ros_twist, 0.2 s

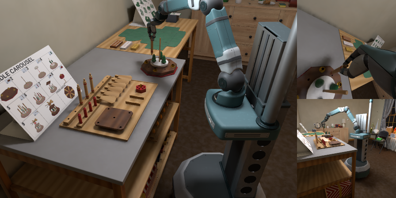R 413 -541 959, 1 -1 -100, 53 -85 1, 4, tips 15 32 124, 16 57 125, 7 45 63. Base. Camera 423 937 1486, 1 -83 -56, -100 -1 -1

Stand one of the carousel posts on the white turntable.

twist: {linear: {x: -0.043, y: -0.108, z: -0.119}, angular: {x: 0.00, y: -0.04, z: -0.15}}
gripper: {position: 0.000}
thumb: {thumb_x: 0.000, thumb_y: 0.000, thumb_z: 0.000}
index: {index_x: 0.000, index_y: 0.000, index_z: 0.000}
middle: {middle_x: 0.000, middle_y: 0.000, middle_z: 0.000}
cmd_vel: {linear: {x: 0.000, y: 0.000}, angular: {z: 0.00}}
